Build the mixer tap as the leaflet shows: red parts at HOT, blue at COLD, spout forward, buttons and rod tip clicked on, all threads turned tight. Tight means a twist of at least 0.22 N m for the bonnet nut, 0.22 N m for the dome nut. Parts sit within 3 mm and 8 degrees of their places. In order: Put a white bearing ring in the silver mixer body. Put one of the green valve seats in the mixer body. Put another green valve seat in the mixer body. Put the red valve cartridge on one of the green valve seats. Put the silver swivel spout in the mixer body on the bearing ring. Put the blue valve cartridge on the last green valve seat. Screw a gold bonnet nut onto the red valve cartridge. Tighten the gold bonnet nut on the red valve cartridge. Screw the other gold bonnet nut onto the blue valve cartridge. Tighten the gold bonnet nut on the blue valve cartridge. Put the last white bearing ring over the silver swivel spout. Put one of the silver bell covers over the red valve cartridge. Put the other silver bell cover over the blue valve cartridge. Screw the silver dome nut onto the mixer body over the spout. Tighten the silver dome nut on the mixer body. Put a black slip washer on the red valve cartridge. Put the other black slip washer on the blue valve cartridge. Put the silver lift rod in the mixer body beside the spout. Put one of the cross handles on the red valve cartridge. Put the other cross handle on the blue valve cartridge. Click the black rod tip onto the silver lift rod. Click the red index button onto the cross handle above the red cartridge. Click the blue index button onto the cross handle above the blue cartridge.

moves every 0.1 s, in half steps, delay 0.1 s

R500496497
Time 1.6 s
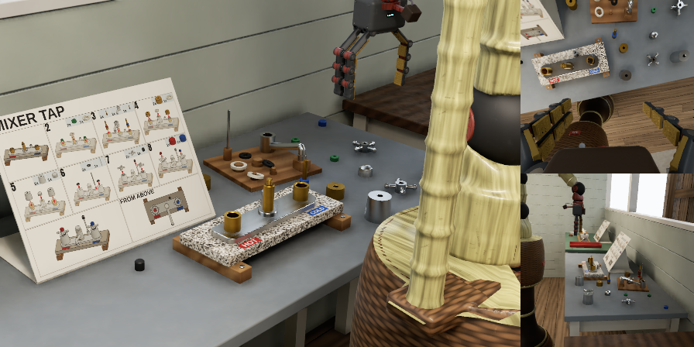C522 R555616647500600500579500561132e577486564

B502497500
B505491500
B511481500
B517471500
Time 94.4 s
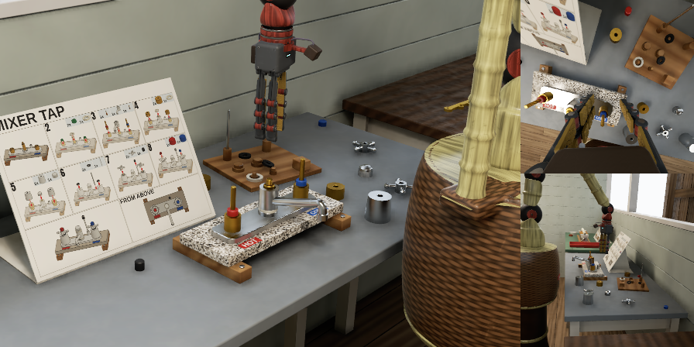C522 R508644670501600499538500593054e571498637

R450494537501462502500
R449498538501462502500
R449498538500460503500
R450498537500460503500
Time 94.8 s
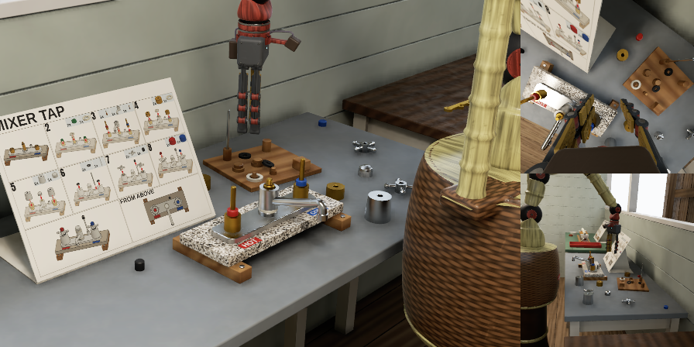C522 R497644678501600500511500599054e564503642

R452500536501462502500
R453504535501462502500
R453512535501462502500
R455520533501462502500
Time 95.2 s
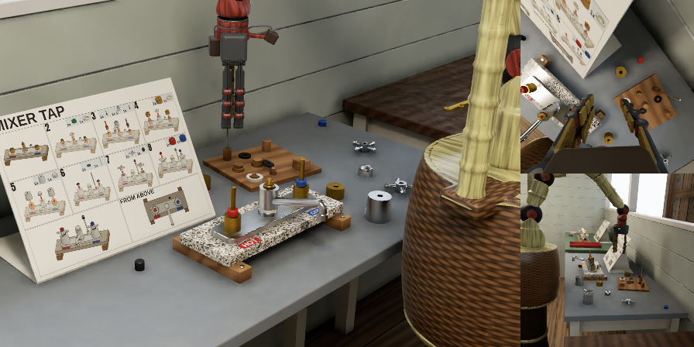C522 R486644686500600500483500598054e557508647

R456532532501462502500
R459540529501462502500
R468554524500462500500
R474566519500462503500
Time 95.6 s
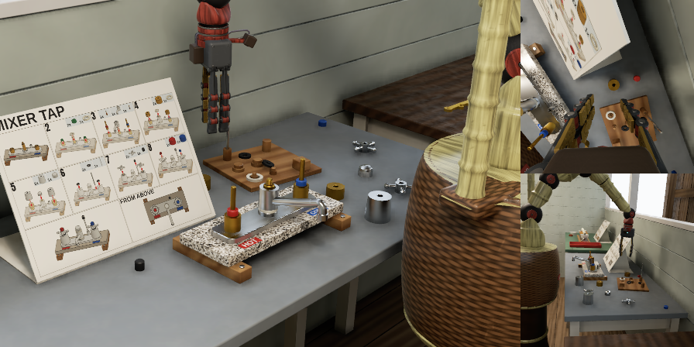C522 R476651693501600500456500590054e548517652

R485578513500464503500
R494582508500468503500
R500576503501476502500
R503562500501486502500
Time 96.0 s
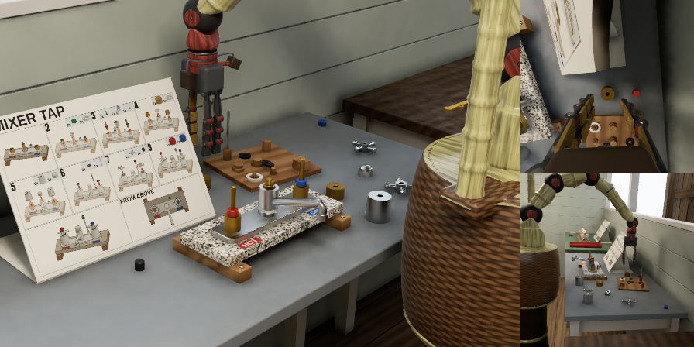C522 R472667696501600499435501576054e541529657

R506540498501494502500
R504522499
R503508500
hold
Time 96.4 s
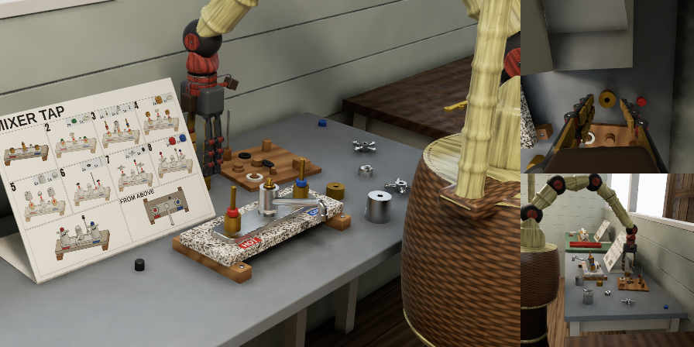C522 R472677696501600500430501571054e538535658

hold
hold
R504510499
R504524499
R504532499
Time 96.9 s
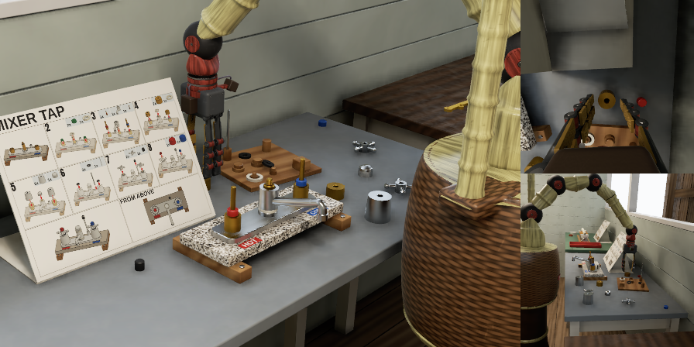C522 R472678696500600500430500571054e537536659

R503526500
R504518499
R504510499
R503504500
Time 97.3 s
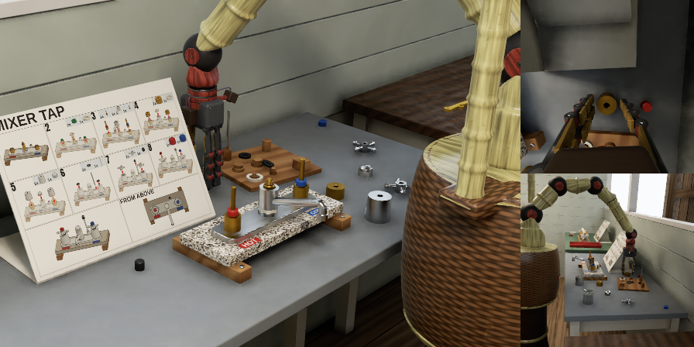C522 R472685696500600500430500571054e536540660

hold
hold
hold
R504496499500498500460
R504496499500498500460
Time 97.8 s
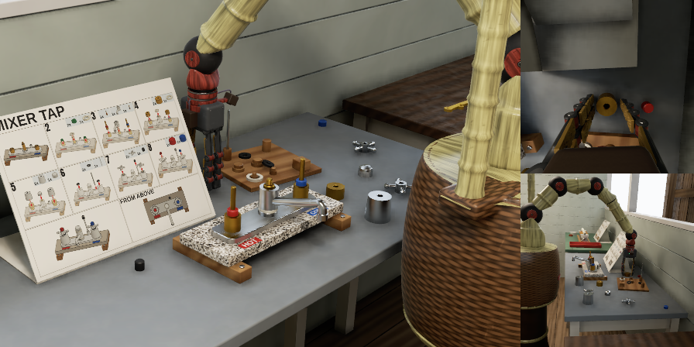C522 R472686697500600500430500571054e535541660

R502496499501500502460
R502496499
R504496499500500500500
R504496499500500500460
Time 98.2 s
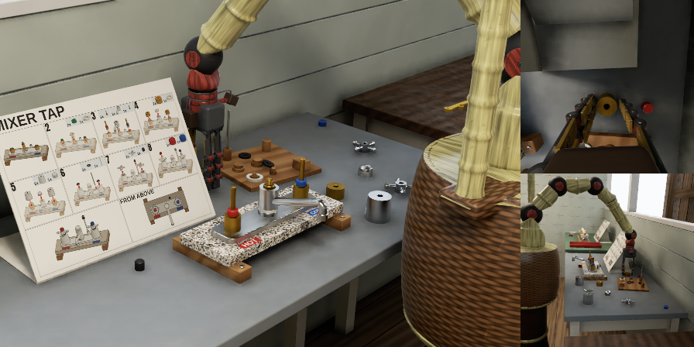C522 R472686696500600500429500571047e536541660

R503496500500500500460
R502496499500500500490
R503496500500500500490
R503496500498500501490
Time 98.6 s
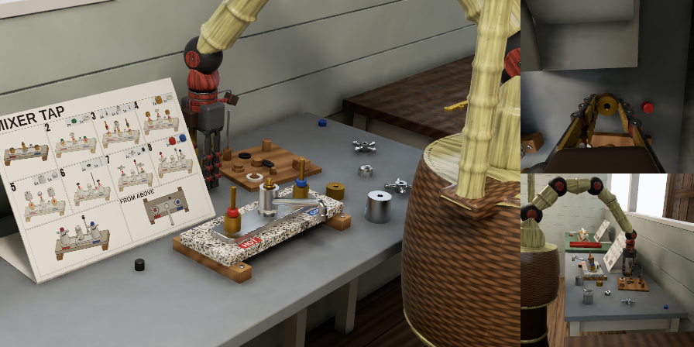C522 R472686696500600500429500571039e535541660

hold
R503496500500500500500
hold
hold
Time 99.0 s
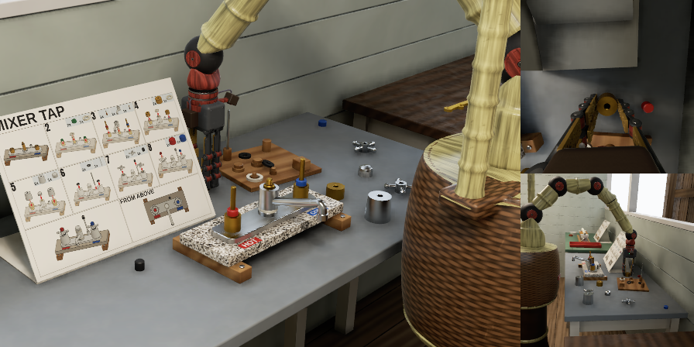C522 R472686697500600500429500571039e536541660

hold
hold
R502476499
R502452499
R502420499
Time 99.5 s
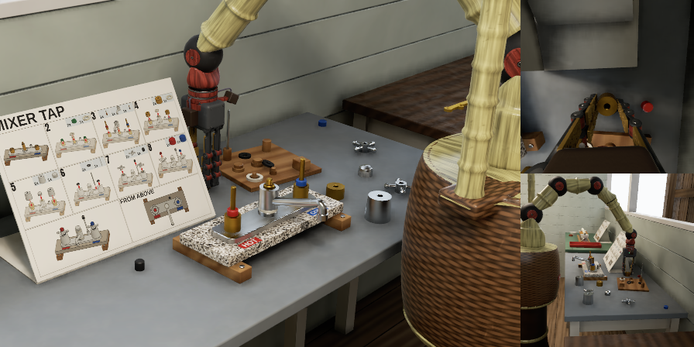C522 R472683696500600500429500571039e536540660

R504402499
R501388502
R501386502
R500386500
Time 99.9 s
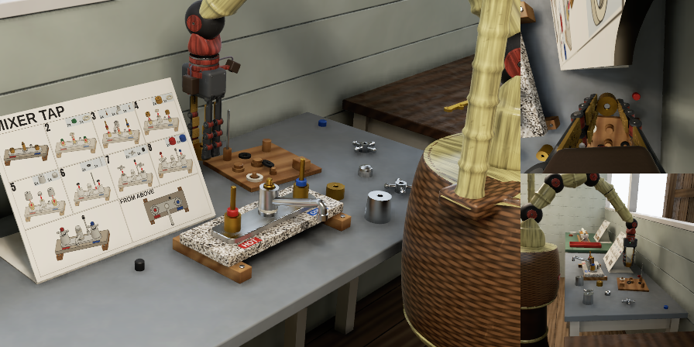C522 R472664696499600500429499571039e541528656

R504390492
R511404467500496500500
R519426436500490500500
R527458409499484498500
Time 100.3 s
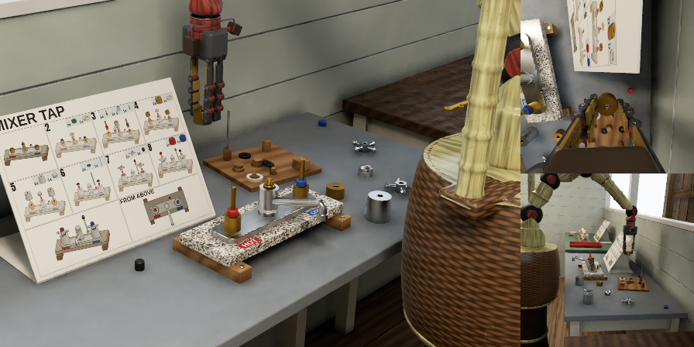C522 R473644692499600500428499569039e549516651

R528480397499478498500
R528494394499474498500
R530498396499472498500
R531496395497470500500
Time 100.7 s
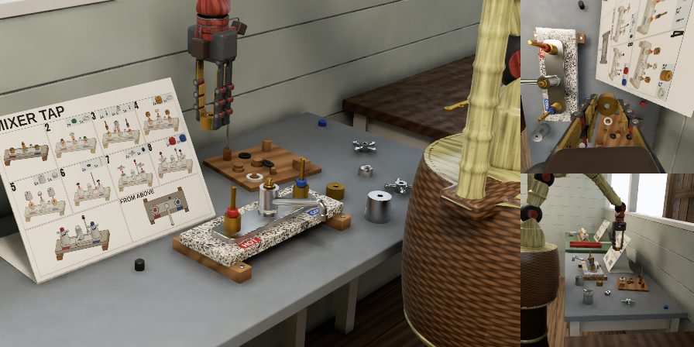C522 R478641671500600501418500557039e554507640

R531494395497468500500
R531494395498468501500
R530496393500468500500
R530496393499470498500
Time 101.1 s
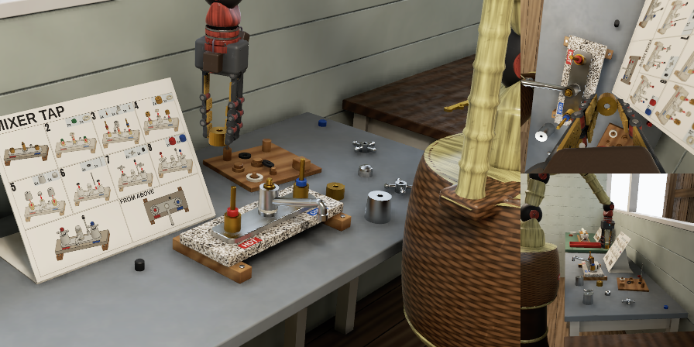C522 R484641649499600501407499537039e559502630

R531496395499474498500
R529500402497478500500
R527504414497482500500
R519516436497490500500
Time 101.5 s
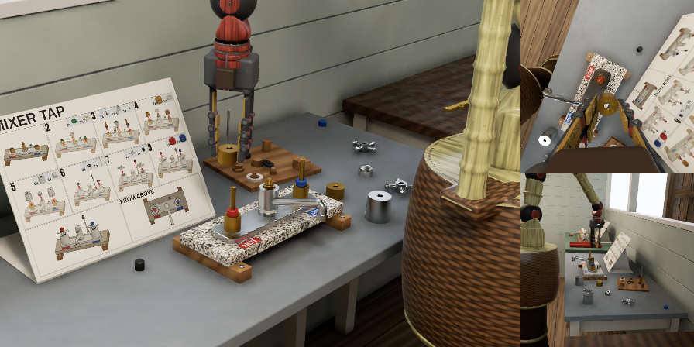C522 R490641628500600501402500520039e564499620

R513526460
R507526481
R505516493
R503506497
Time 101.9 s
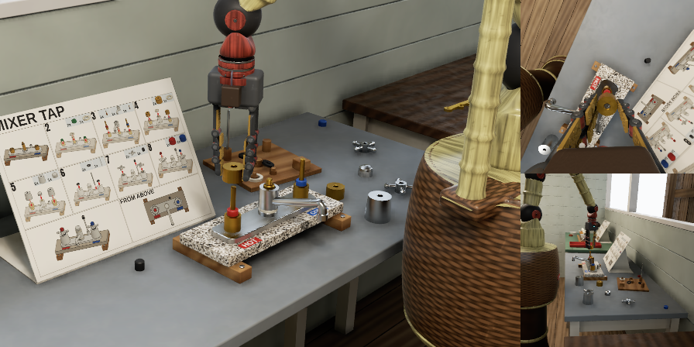C522 R491646621500600500402500518039e562500616

hold
hold
hold
hold
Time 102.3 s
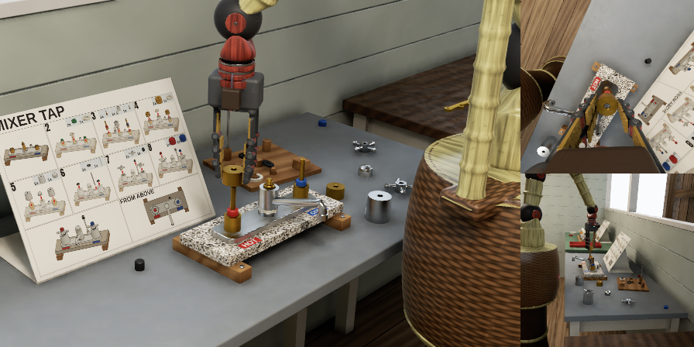C522 R492647620500600500402500518039e562500616

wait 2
R504508502
R505520503
R505528503
R501526502
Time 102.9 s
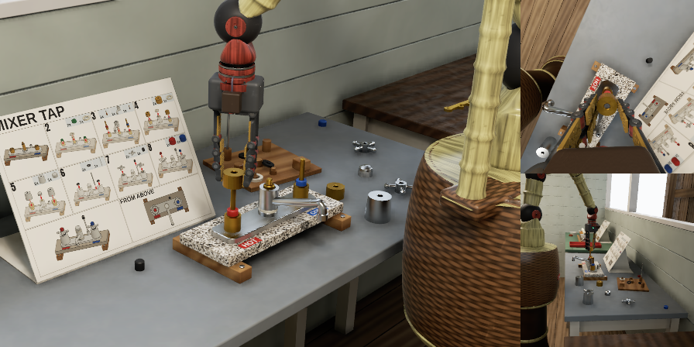C522 R492650621500600500402500518039e560502616

R502520499
R504514499
R504510499
R504508499
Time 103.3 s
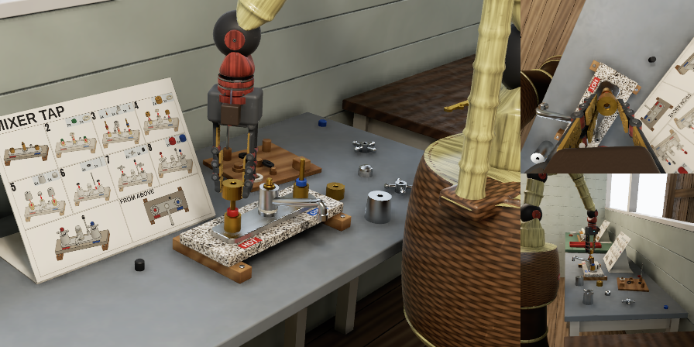C522 R491655621500600500402500518039e557504617

R503504500
hold
hold
hold
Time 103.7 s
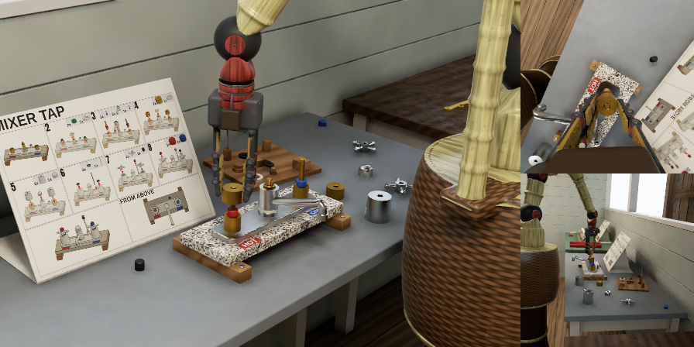C522 R492657621500600500402500518039e556505617

R504510499
R503522500
R503528500
R500520500
R504516499
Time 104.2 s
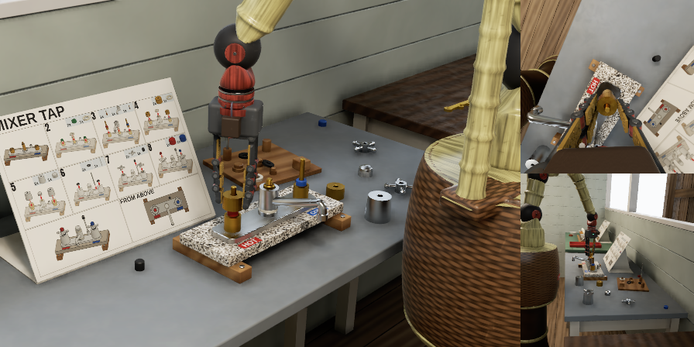C522 R492661621500600500402500518039e554508617

R504512499
R503508500
R502508499
hold
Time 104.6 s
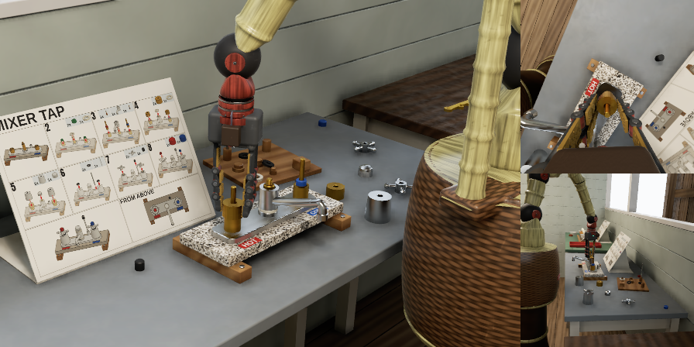C522 R492665621500600500402500518039e552510617

hold
R503500500500542500500
R503500500500586500500
R503500500500608500500
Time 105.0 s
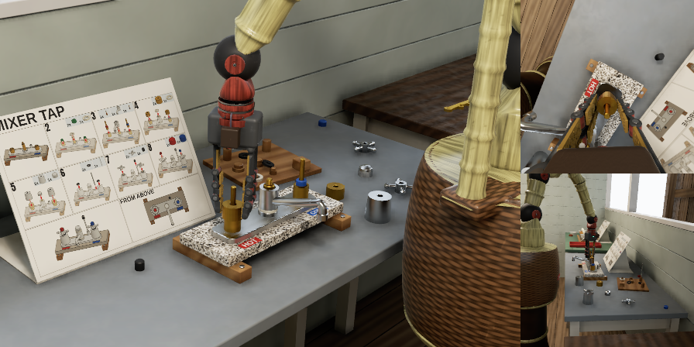C522 R492665621500600500402500520039e551510617

R503500500500610500500
R501500502500612500500
R500500500502612499500
R500500500502612499500
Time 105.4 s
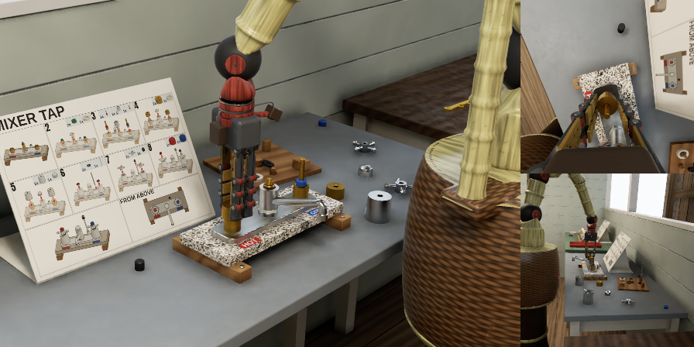C522 R492665621500600499450500587039e551510617

R501500502501610502500
R501500502503610503500
R501500502501610502500
R500498503503612500500
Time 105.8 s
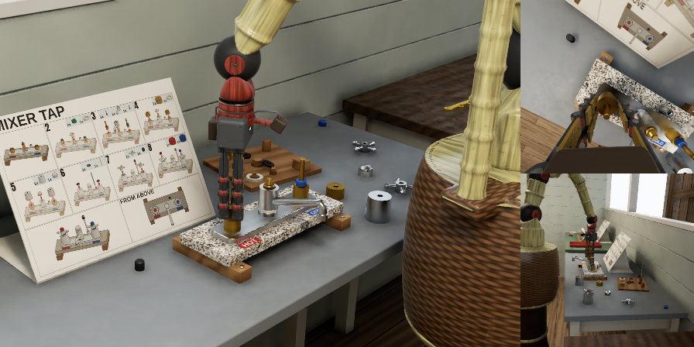C522 R492665621500600500526500597039e551510617

R500498503503612500500
R500498503503612500500
R500498503503610500500
R501498504503610500500
